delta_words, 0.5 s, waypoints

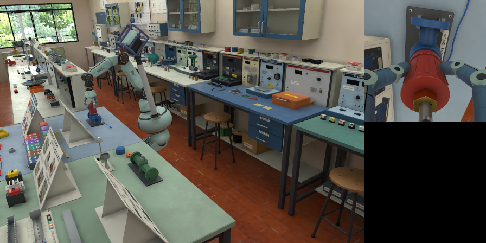R -791 727 2269, 0 100 0, 99 0 14, 48, tips 0 -32 146, 28 15 146, -28 17 146. Base. Camera 1723, -2 37 93, 100 5 0

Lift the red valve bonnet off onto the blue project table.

R up 4 ccw 24 close 15t500518493i477485490m521486490
